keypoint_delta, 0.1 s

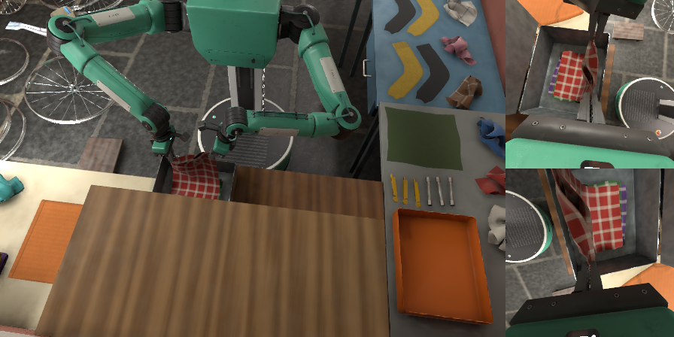R -309 1121 641, 5 99 -14, -14 -13 -98, 3. L -155 1088 634, -46 89 -5, 13 12 98, 3. Base. Camera 1277, -1 88 47, 100 1 0

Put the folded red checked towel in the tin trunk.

R501512502500499503502501512 L500512503501501502502503511 B500500500
